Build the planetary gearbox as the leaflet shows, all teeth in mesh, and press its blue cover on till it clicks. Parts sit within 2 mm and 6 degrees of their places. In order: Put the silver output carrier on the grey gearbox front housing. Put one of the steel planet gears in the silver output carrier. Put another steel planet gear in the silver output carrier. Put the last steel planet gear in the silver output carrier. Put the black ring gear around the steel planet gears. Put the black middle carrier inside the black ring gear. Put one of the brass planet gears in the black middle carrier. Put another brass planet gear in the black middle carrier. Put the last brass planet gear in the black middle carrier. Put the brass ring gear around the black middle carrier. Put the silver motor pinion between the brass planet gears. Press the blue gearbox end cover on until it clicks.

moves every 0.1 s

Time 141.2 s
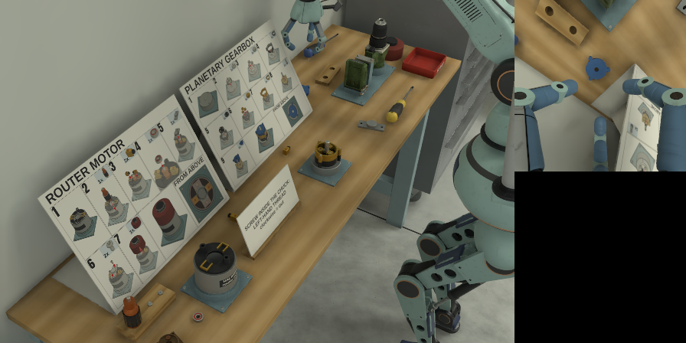C541 R537732652501600500465500406064t500460642i535520642m466520642e600639603

R492544505
R497545501500501501500
R500544499
R501543499
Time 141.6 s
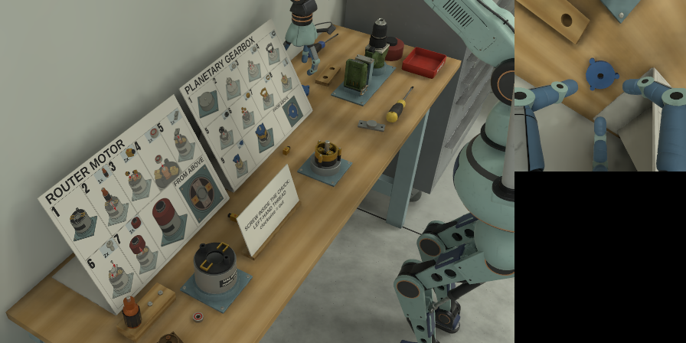C541 R535749654501600499465500406064t500460642i535520642m466520642e595648607

R500534499
R500524500
R500511500
R500503500
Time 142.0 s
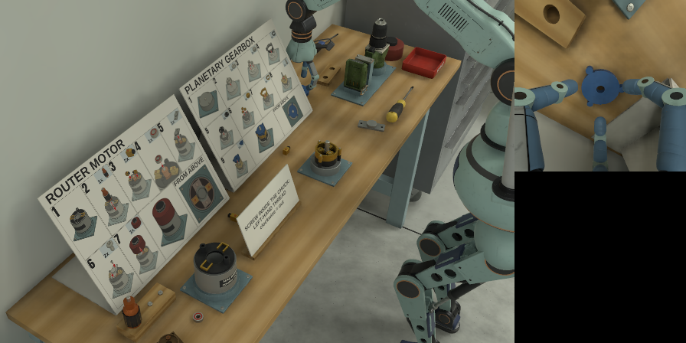C541 R535762654501600500464500407064t500460642i535520642m466520642e592654609

hold
hold
R501507500
R501515499500501500500
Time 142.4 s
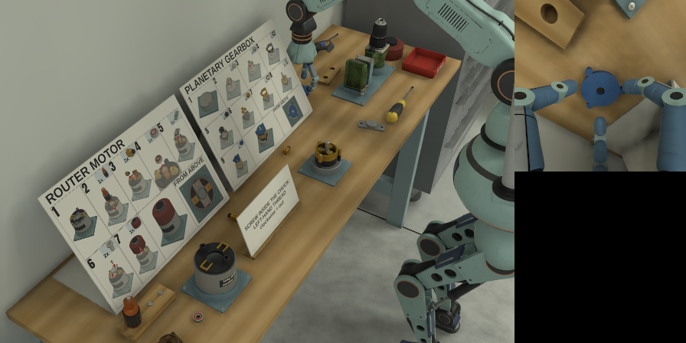C541 R535764654500600500464500407064t500460642i535520642m466520642e592654609

R500517499
R500515499
R500509500
hold
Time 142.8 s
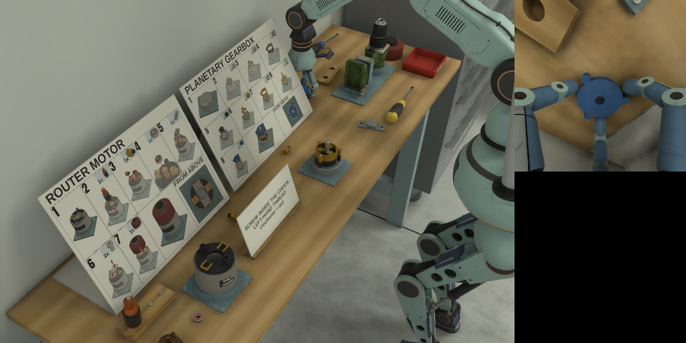C541 R535769654500600500464500407064t500460642i535520642m466520642e591657610

hold
Rt500502498i495497494m504497494
R500502500t500506493
R500503500t500505494i496498494m504498494
Rt500503497i499500500m500500501
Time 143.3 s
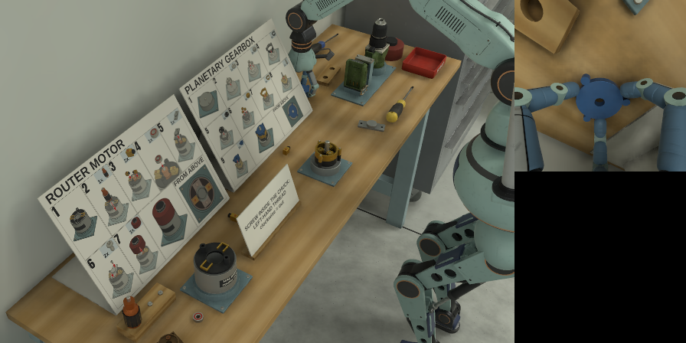C541 R535770654500600500464500407056t500463637i531518636m469518637e591658611

Rt500502503i495497500m505497500
R500500500t500505503i491494499m509494499
Rt500508501i489493497m512493496
R500500500500501500500t500508499
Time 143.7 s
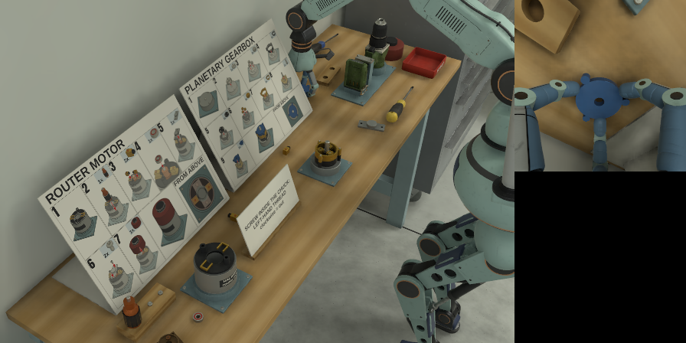C541 R535770654500600500464500407054t500463640i530517637m470517638e591658610

R500494500
R500485500500502500500m510495497
R500470500500504500500
R500458500500505500500
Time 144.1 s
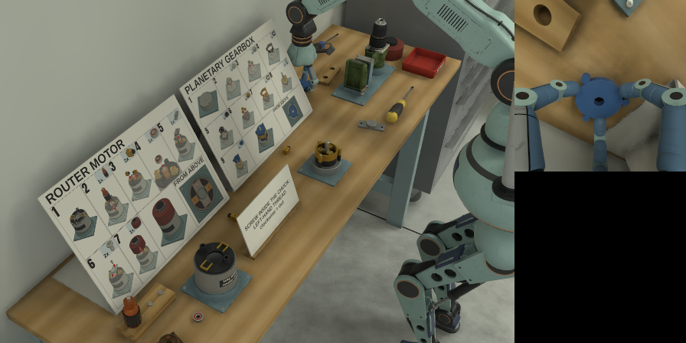C541 R535763654500600500460500408054t500463641i530517637m470517638e592653609

R501451500500505500500
R502449498500506500500
R509451492500506500500
R518456486500506500500
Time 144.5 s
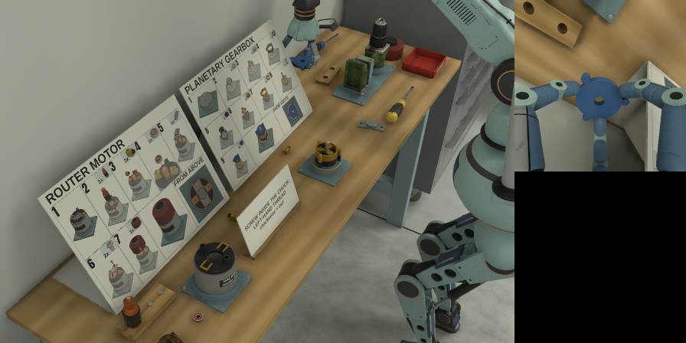C541 R537741652500600500452500412054t500463641i530517637m470517638e599641604

R529468478499506500500t500509497
R537481471499506499500
R539491466500506499500
R536497462500506499500
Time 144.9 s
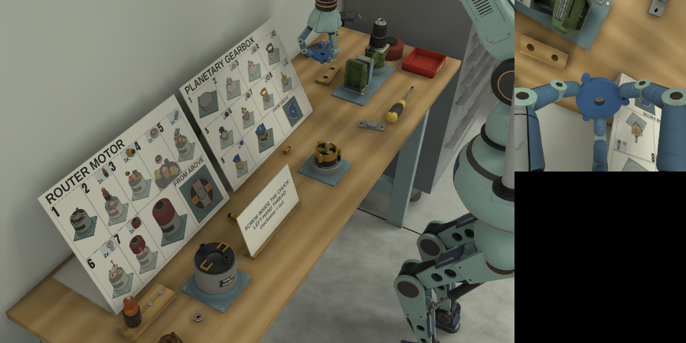C541 R551732640500600500445500417054t500463641i530517637m470517638e610626595

R528500456499506499500
R518500452499506499500
R509500449500506500500
R501500448500506500500
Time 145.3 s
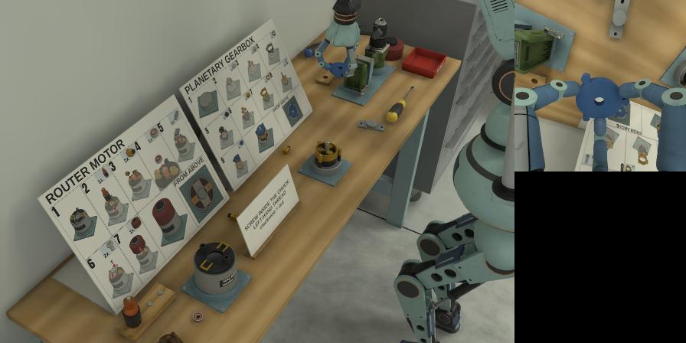C541 R560732620500600501437500422054t500463641i530517637m470517638e619617584

R494500447499506499500
R490500447499506499500
R487500448499506500500
R485500449499506500500
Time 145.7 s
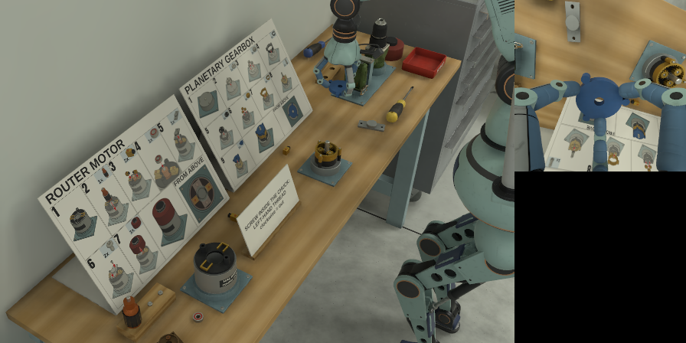C541 R556732597500600501430501429054t500463641i530517637m470517638e620614576

R485500449499506500500
R485501450500506500500
R486504451500506500500
R486509453499506500500
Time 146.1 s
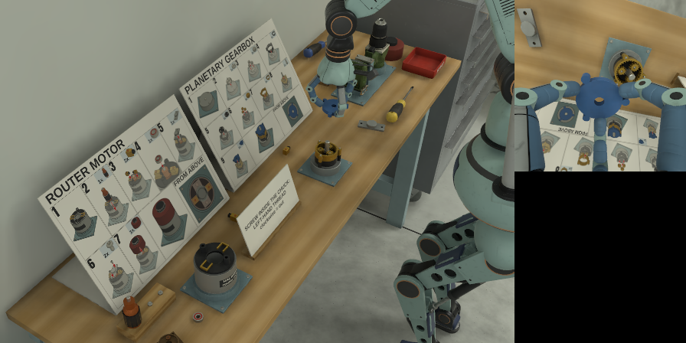C541 R550733575501600501424501436054t500463641i530517637m470517638e616615570

R489519464499506500500
R493528476499505501500
R497528487499504501500
R499521496
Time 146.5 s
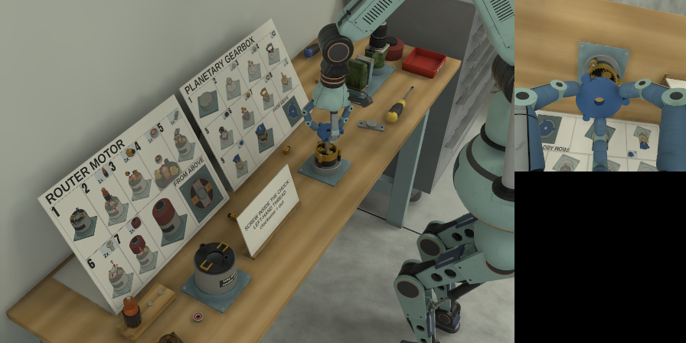C541 R547741563500600500419501441054t500463641i530517637m471517638e608619567

R500511500i491494497
hold
hold
R500500500
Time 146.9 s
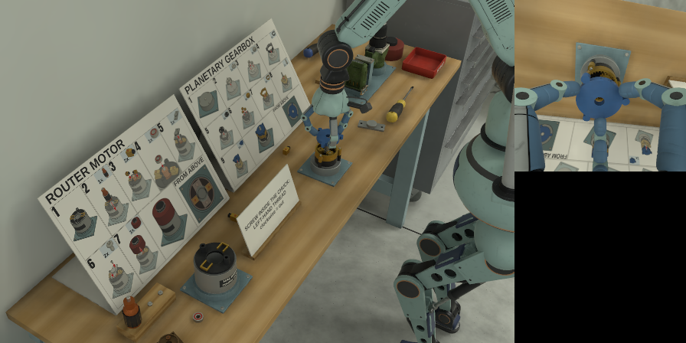C541 R546745563500600500419500442054t500463641i530517638m471517638e606620567

R500501500500501500500
R499502500498506498500
R498505500497510497500
R498508500498507498500
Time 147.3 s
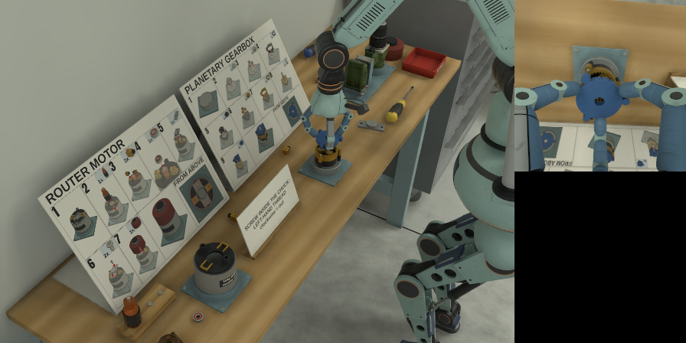C541 R546747563502600497414501450054t500463641i530517638m471517638e604622567

R500511500
R501512500
R500512500
R500510500
